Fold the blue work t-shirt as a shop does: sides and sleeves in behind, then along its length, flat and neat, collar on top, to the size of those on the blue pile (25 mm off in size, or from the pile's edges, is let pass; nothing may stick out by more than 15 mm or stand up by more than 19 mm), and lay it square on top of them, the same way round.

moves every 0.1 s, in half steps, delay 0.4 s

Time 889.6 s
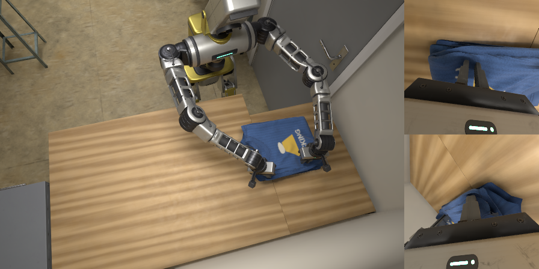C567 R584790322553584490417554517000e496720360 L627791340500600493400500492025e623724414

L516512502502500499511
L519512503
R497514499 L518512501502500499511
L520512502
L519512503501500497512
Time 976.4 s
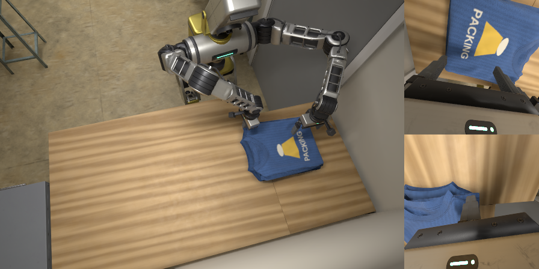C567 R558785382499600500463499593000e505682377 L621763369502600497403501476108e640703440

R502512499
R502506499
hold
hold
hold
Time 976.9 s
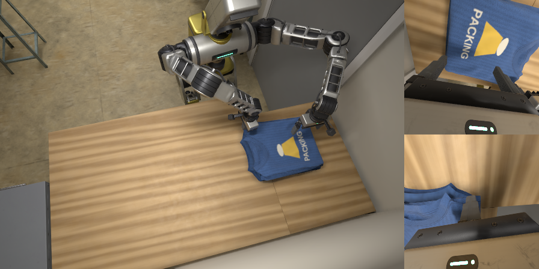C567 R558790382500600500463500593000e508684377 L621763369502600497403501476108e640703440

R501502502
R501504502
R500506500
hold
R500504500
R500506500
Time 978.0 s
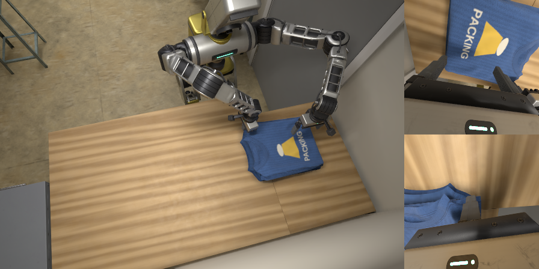C567 R559792382500600500463500593000e509685377 L621763369502600497403501476108e640703440

R501504488
R501504488
R501504488
R501504488
R503504488
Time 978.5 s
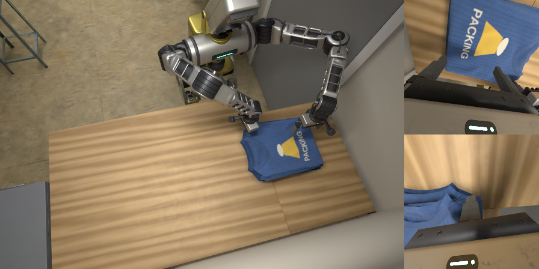C567 R559792380500600500463500593000e508686376 L621763369502600497403501476108e640703440

R503504488
R502504490
R501504493
hold
hold
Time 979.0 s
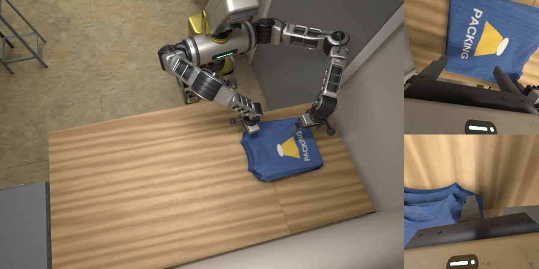C567 R560792378500600500463500593000e508687375 L621763369502600497403501476108e640703440

hold
Le493478499
L499500498e488464497
Le485462496
R500506496 Le483460496
Le483462496
Le483468496
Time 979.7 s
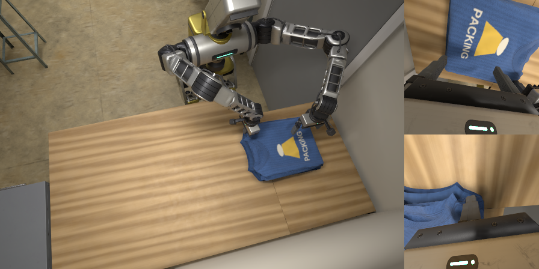C567 R560792378500600500463500593000e508688375 L621763369502600497403501476108e639699439

hold
hold
hold
R500492496 L501504502501500502497
R500478496 L502506504503500501487
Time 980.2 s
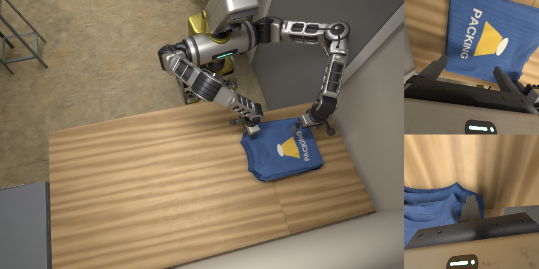C567 R560792378500600500463500593000e508688375 L621763369502600497403501476108e635691439

R501466497 L501508508e509512505
R500460500 L500508515503498501485e516520511
R500462500 L502514521e517522514
R500468500 L503518523503500501481e518524516
R505476502 L503520527505500502500
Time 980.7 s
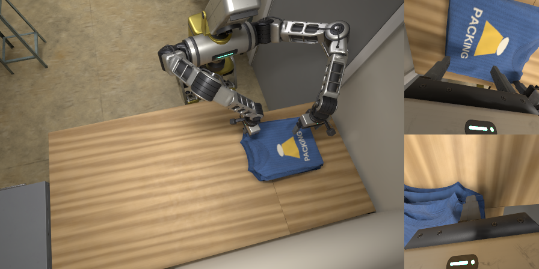C567 R560790377500600500463500593000e507686375 L622764369501600498403501476095e635691439

R513484505503500497500 L504522533505500502477
R537490510506498489500 L506528539505500502500
R562494517508498479500 L506532543505500502479
R582498523508498474500 L507532545505500502500e518522531
R588498527510498474500 L508532544505500502484e519528533
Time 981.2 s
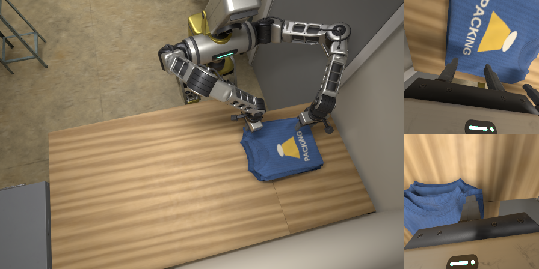C567 R561781377500600500463500593000e504681376 L622767375500600500403500476061e640697443

R583498525510498474500 L509530540505500502500e516528528
R570500520509498476500 L505524533504500500500e510514524
R540500511505498487500 L502514521e504508509
R512500503 Le502502504
hold
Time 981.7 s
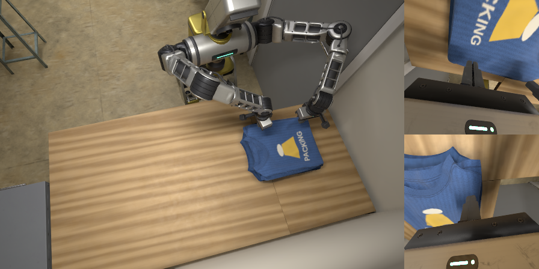C567 R578779382518598508461500592000e507687375 L624776386498600505403500476000e644702450

hold
hold
hold
hold
R499500498
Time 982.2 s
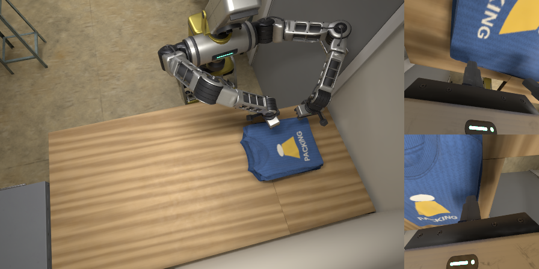C567 R587779385528595512460500592000e509691374 L625779391498600507403500476000e646704453

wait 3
L500508500
L500518500e503518497
L500526500e504524500
L500530500e503520497
L500530500500502500500
L500528500
L500526500
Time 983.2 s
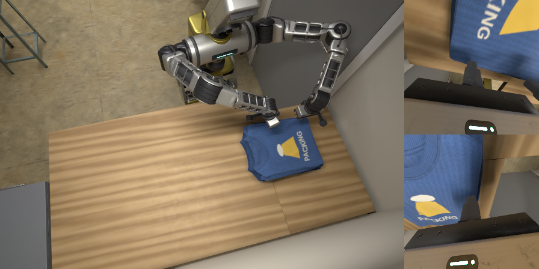C567 R587779385528595512460500592000e509691374 L625782391498600507403500476000e646707453

L500520500
L501512502
hold
hold
hold
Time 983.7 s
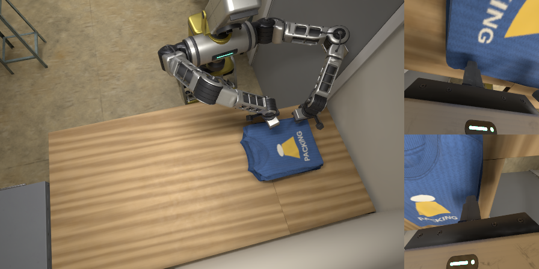C567 R587779385528595512460500592000e509691374 L625789391498600507403500477000e646710452

L500502500
L500506500
L500508500
L500508500
L500508500
R500500500 L500508500
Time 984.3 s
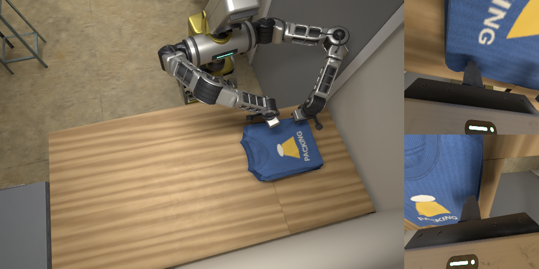C567 R587779385528595512460500592000e509691374 L625790391498600507403500477000e646711451

L500508500
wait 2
R500506500
R500512500 L498510501
R501518502
R503522501501500497500
R501524502
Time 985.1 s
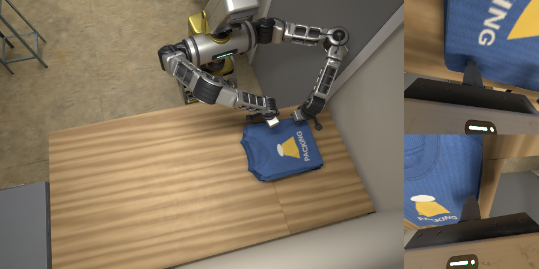C567 R587779385528595512460500592000e509691374 L625791391499600507403500477000e646711451

R499524503
R501524502
R503522501
R503518501
R501514502
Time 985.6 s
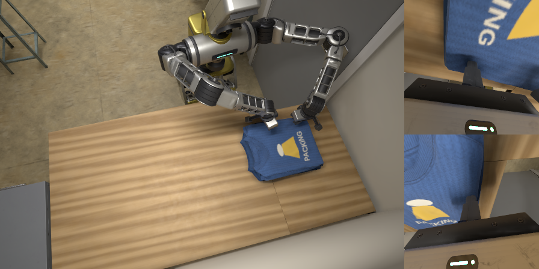C567 R587784386529595512460500592000e510693373 L624791391499600507403500476000e646711451

R500510500
hold
hold
hold
hold
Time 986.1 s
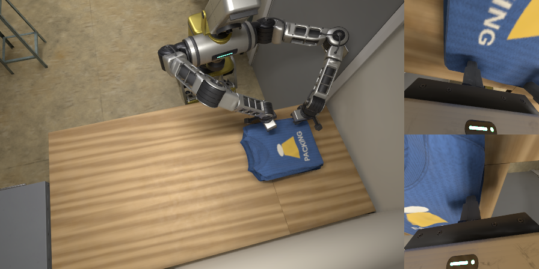C567 R587789386529595512460500592000e512696374 L624791391499600507403500476000e646711451

hold
hold
R502502499
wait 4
R502504499
hold
R502504499
R497504499
R489506496
R482504495
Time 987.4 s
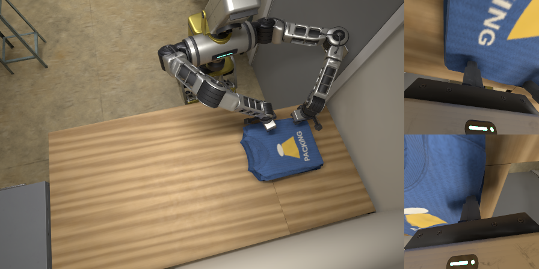C567 R587790386529595512460500592000e513696374 L624791391499600507403500476000e646711451

R480504494
R480506494
R480506494 L501510502
R477506493
R475506493
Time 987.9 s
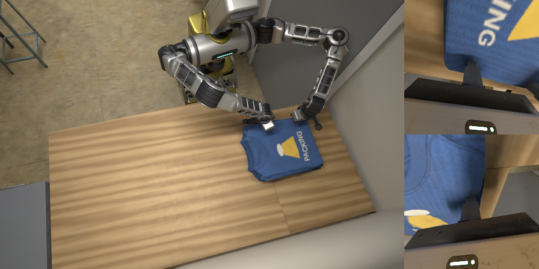C567 R584790385530595512460501592000e511695373 L624791391499600507403500476000e646711451

R477508493
R478508494
R477508493
R475508493
R474508492
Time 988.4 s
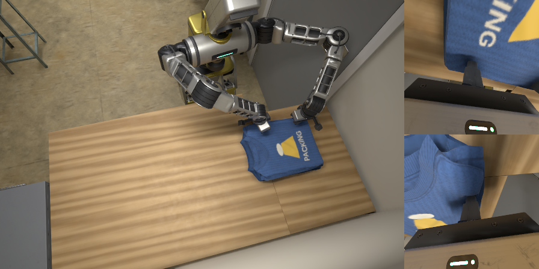C567 R580790384530595512460501592000e507693371 L624791391499600507403500477000e646711451

R474508492
R475508493
R475508493
R475508493
R474510492
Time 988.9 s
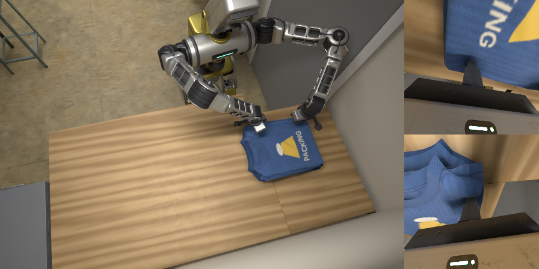C567 R575790383530594512460501592000e504692370 L624791391498600507403500477000e646711451

R478508494
R485508496
hold
hold
hold
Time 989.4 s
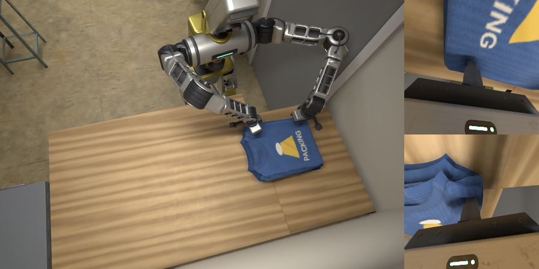C567 R571791382531594512460501592000e501691369 L624791391498600507403500477000e646711451

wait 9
R492510497
R488508497
R485508496
R484508494
R485508496
R485508496
R485508496
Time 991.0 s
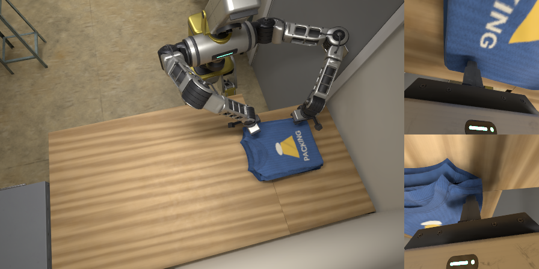C567 R569791381530595512460501592000e500690369 L624791391498600507403500477000e646711451

R484508494
R484508494
R484508494
R487508495
hold
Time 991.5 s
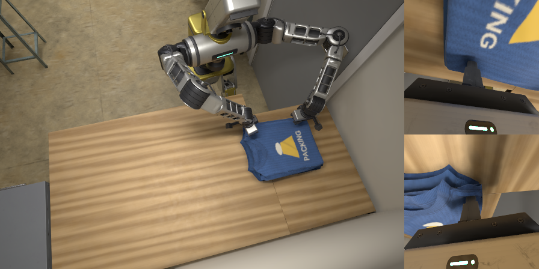C567 R566791381530594512460501592000e497689368 L624791391498600507403500477000e646711451

hold
hold
L500500500
L500490500
L500478500
L502464499500500500510
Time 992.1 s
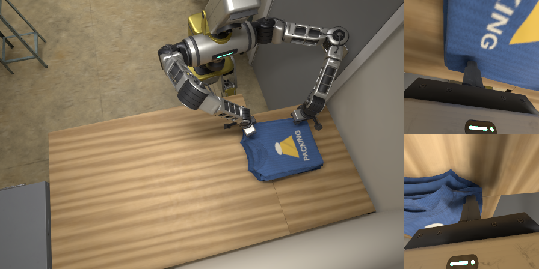C567 R564791380530595512460501592000e496689368 L624791391498600507403500477000e646711451

R496500500 L499452494498500501509
R496492500 L498444486497500499534
R497474499 L498438470497500499500
R499454498501500502527 L497434453495500498540
R501442493497498508500 L494434441493500499540
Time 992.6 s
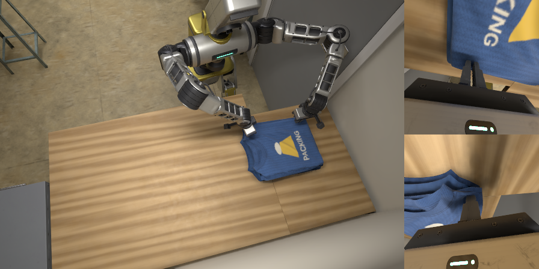C567 R564791380530595512460501592000e496689368 L625785391498600507403500476010e646710452

R501440487495498513540 L493442438491500500540e479470461
R503442481492498517534 L493456444493500499540
R502444475492496517534 L493468455495500498522
R503450472494496516500 L496478467495500498500
R505458472493498514521 L499486477496500500503
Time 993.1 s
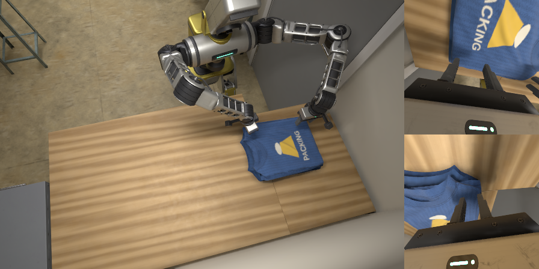C567 R564779378524596511459500591055e493683370 L623766378499600501403499476085e643702446

R505466472493498509500 L501492487
R506472473494498507500 L501498493
R502484484495500504500 L498500496499500498500
L499500498
R500500500
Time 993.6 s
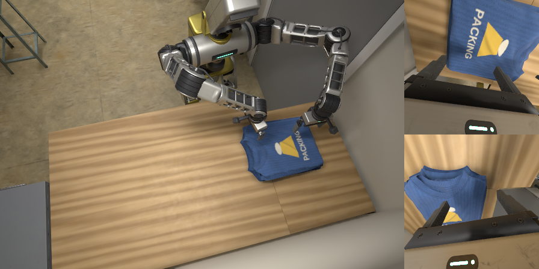C567 R565766371511599504457501590110e495679374 L622760369500600497403499476110e640699441

hold
R500500496 L501500497
R504500479 L505498481497500499500
R508498457501500497500 L509498461496500500500
R509498440 L513496444493500499500
R511496430501500497500 L515494435493500499500
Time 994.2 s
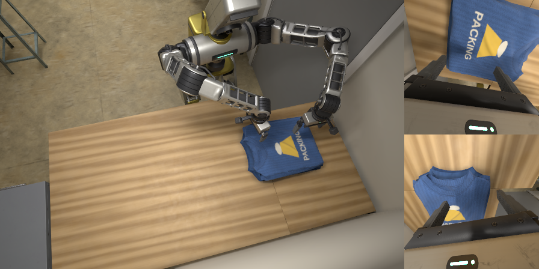C567 R565763369509600502457502590110e495678375 L622760369501600497403500476110e639699440

R513494425500500496500 L517494429492500497500
R512494427 L518494431490498498500
R510496437499500498500 L516494441490498498500
R509498450499500498500 L512496453
R505498472499500498500 L506498473497500499500
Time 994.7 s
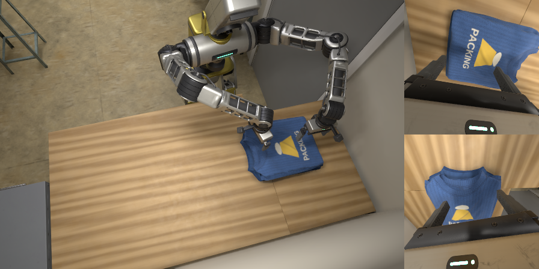C567 R567762355511599503457502590110e496685370 L626759356502600492403500476110e634701430

R502500490
hold
R500500500
R497500497501500497500
R479506492504500489500
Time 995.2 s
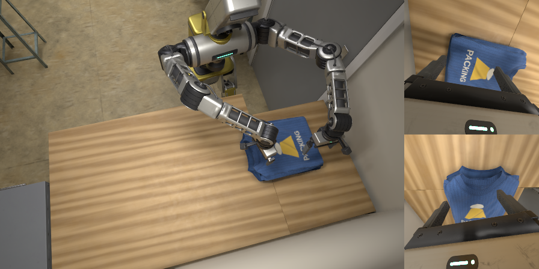C567 R570762342513599504457502590110e498691368 L628758343503599487403500476110e629702423

R459512487508500483500
R439516481509500476500
R429518477511500471500
R424520476514500468500
R426520476515500469500
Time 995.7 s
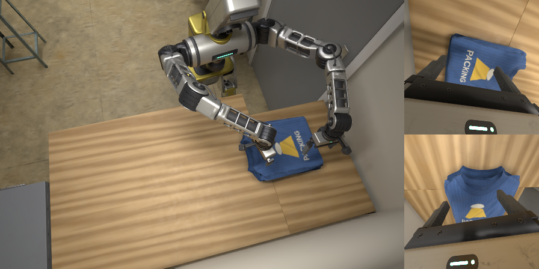C567 R567763341518598505457503590110e491691365 L629758344503599487403500476110e629702423

R436518478510500474500
R449514483508498479500
R472508490506500489500
hold
R500500500500500500500
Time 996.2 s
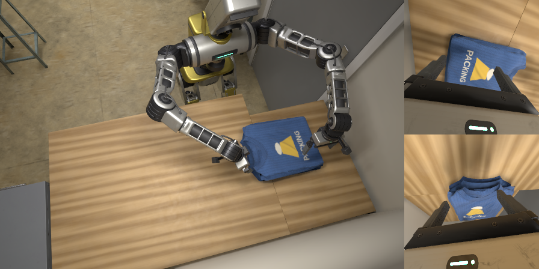C567 R547768334544588516458504591110e461700360 L628758344503599487403500476110e629702423

hold
L497500499500500500491
L484508494
L467516488502502499487
L452522486
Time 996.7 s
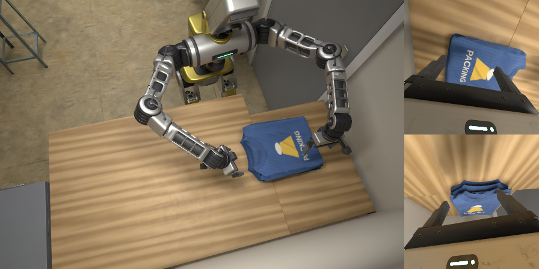C567 R542769332550584519458505591110e456703360 L629758344503599487403500476110e629702423

R500500500 L444524483503500501483
L437530482
L431532482503500501483
L426532480504500500500
L427534477504500500483e453510462
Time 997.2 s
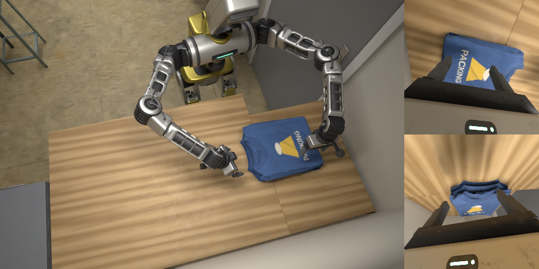C567 R542769332550584519458505591110e456703360 L622761341503599488403500476088e627703420

L428534479503500501500
L430532480503500501487
L436530482503500503500
L442526482503500501491
L450522485503502501500
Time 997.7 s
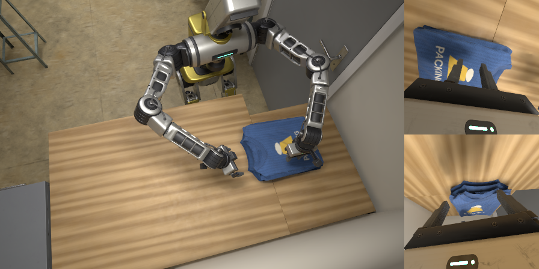C567 R542769332550584519458505591110e456703360 L601770335503600491403500476037e614707409

L460518489
L478512494502500499500
hold
hold
hold
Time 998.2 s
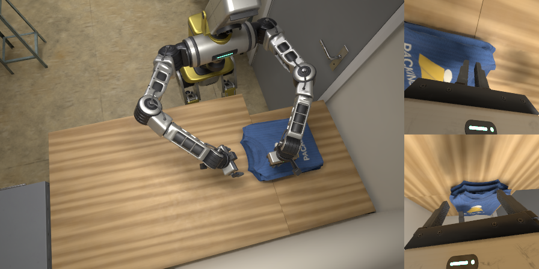C567 R542769332550584519458505591110e456703360 L586777331501600494403500477015e605712403

hold
L500506500
L500514500
L500520500
L500522500
L500524500
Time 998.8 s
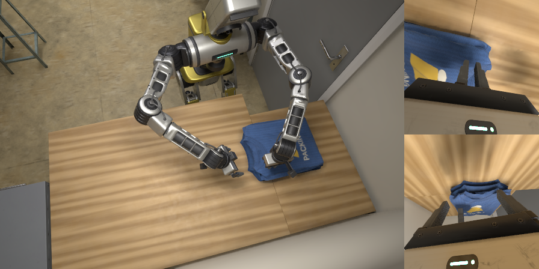C567 R542769332550584519458505591110e456703360 L584779330502600495403500477015e602713402

L500526500498500501500
L500526500
L502524499
L499520498
L500516500
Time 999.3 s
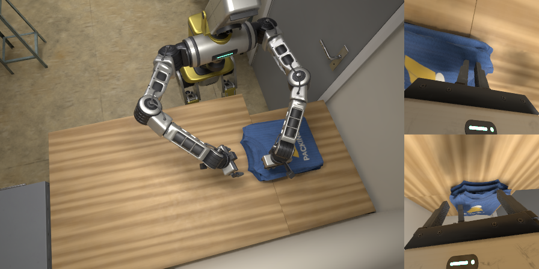C567 R542769332550584519458505591110e456703360 L584784330502600495403500477015e602716402

L500510500
hold
hold
hold
L500504500
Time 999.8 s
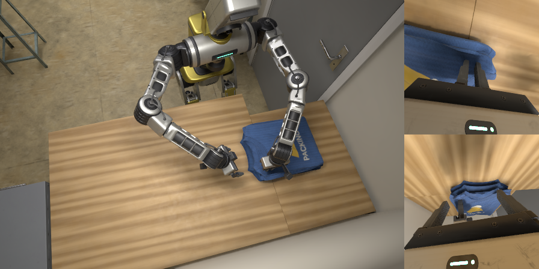C567 R542769332550584519458505591110e456703360 L584790330501600494403500477015e601719401

L500508500
L500510500
hold
L500510500501500502508
hold
L503508501
L503504501
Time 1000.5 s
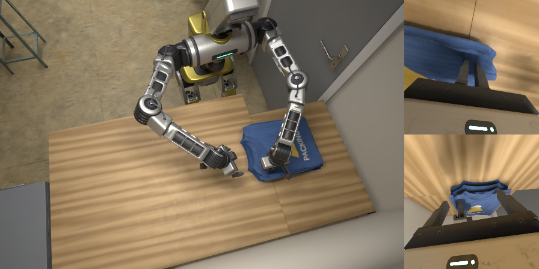C567 R542769333550584519458505591110e456703360 L584790330501600494403500477015e601719401

L503504501502500499509
L503508501
L503510501
L503512501
L503512501500500500509
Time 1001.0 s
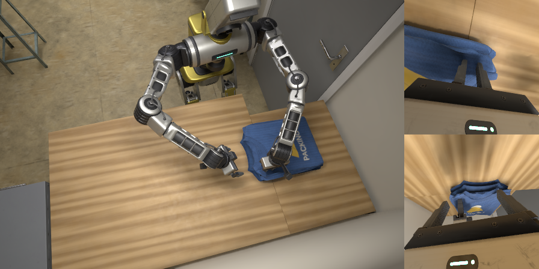C567 R542769333550584519458505591110e456703360 L583790330501600494403500477030e601719401

hold
L505512502
hold
L505512502502498499509
L505514502
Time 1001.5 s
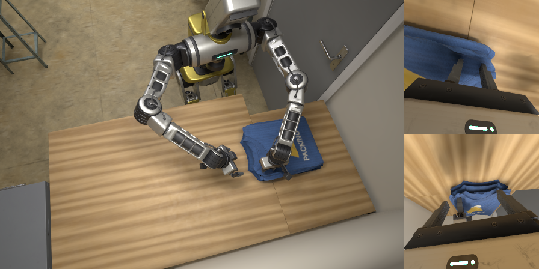C567 R542769333550584519458505591110e456703360 L583790330501600494403500477039e601720401

hold
hold
L505514502501500502509
hold
hold
hold
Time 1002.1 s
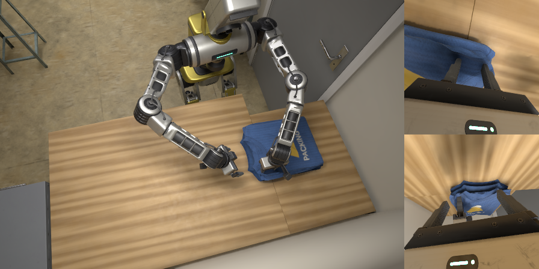C567 R542769333550584519458505591110e456703360 L583790330502600494403500476047e601720401

L506512504502500499509
hold
L505514502
hold
hold
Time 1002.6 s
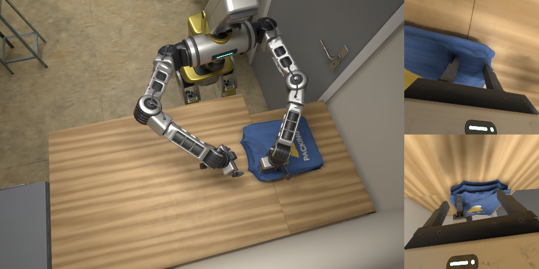C567 R542769333550584519458505591110e456703360 L583791330501600494403500477064e601720401

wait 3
L502502499500500500500
L503502501
L505506502501500502500
L505498502
L505490502
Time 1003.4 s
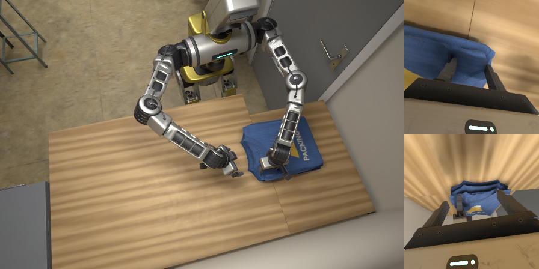C567 R542769333550584519458505591110e456703360 L583790330502600494403501477064e600719401

L504478500
L502470499
L500464500
L501460502501500502506
L511454504500500500500
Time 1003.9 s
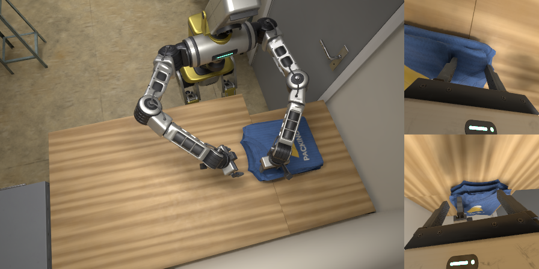C567 R542769332550584519458505591110e456703360 L584788330502600494403500477064e602718402

L523450507497500499515
L538444512
L549442518496500500515
L554442520493500499500
L557446521493498499511
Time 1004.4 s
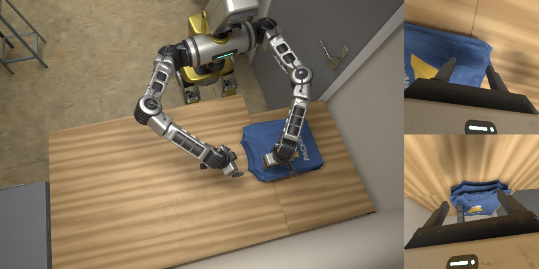C567 R542769332550584519458505591110e456703360 L585778331501600494403500477083e603713403

L554452518
L546460515497500499500
L526476508
hold
L500500500500500500500
